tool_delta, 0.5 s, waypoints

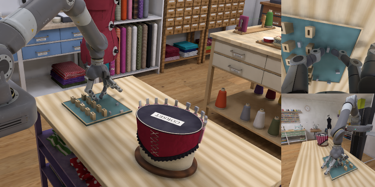R -190 704 1462, 0 100 0, 73 0 68, 16, tips 0 -21 175, 30 120 161, 0 18 177, -30 122 160. Base. Camera 1520, 2 42 91, 100 -4 0

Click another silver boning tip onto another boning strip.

R500500507500500500502t500499500i500504496m500499501r500504496 B500500500
